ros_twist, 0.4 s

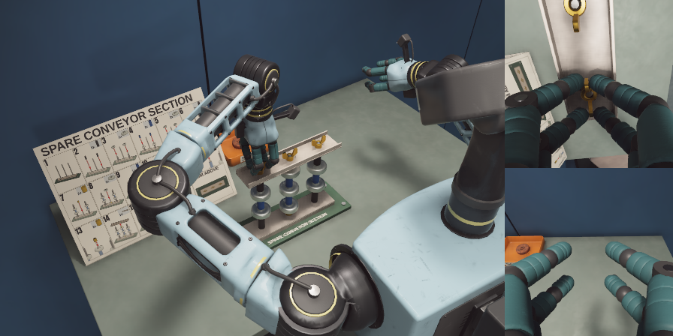R 584 -278 292, 90 7 -44, 8 -100 -1, 30, tips 19 -23 131, 19 23 131, -19 24 131, -19 -23 131. L 487 97 236, 0 0 -100, -100 7 0, 4, tips 19 8 129, 19 -12 131, -19 -8 130, -19 13 132. Base. Camera -211 439 941, 67 -31 -68, -45 -89 -4

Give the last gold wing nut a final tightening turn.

right_twist: {linear: {x: 0.000, y: 0.001, z: 0.001}, angular: {x: 0.00, y: 0.00, z: 0.00}}
right_gripper: {position: 0.029}
right_thumb: {thumb_x: 0.000, thumb_y: 0.000, thumb_z: 0.000}
right_index: {index_x: 0.000, index_y: 0.000, index_z: 0.000}
right_middle: {middle_x: 0.000, middle_y: 0.000, middle_z: 0.000}
right_ring: {ring_x: 0.000, ring_y: 0.000, ring_z: 0.000}
left_twist: {linear: {x: 0.000, y: 0.002, z: -0.001}, angular: {x: 0.00, y: 0.00, z: 0.00}}
left_gripper: {position: 0.014}
left_thumb: {thumb_x: 0.000, thumb_y: 0.012, thumb_z: 0.004}
left_index: {index_x: 0.000, index_y: -0.003, index_z: 0.000}
left_middle: {middle_x: 0.000, middle_y: -0.012, middle_z: 0.003}
left_ring: {ring_x: 0.000, ring_y: 0.000, ring_z: -0.001}
cmd_vel: {linear: {x: 0.000, y: 0.000}, angular: {z: 0.000}}
